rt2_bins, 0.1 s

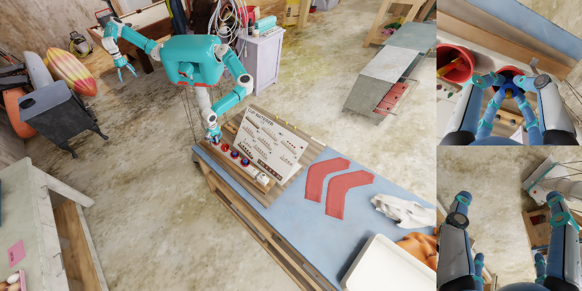R 310 -375 1236, 1 1 -100, 1 100 1, 126, tips 0 -73 123, 72 0 123, 0 72 123, -72 0 123. L 521 330 946, -1 2 -100, 64 -77 -2, 20, tips 0 17 122, 17 0 122, 0 -17 123, -17 0 122. Base. Camera 1203 718 1849, -55 -31 -78, -33 94 -14

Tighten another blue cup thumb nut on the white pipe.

0 128 128 128 128 128 128 0 128 128 128 128 128 128 128 128 128 128 128 128 128 128 128 128 128 105 244 128 128 128 128 128 128 128 128 128 128 128 128 128 128 128
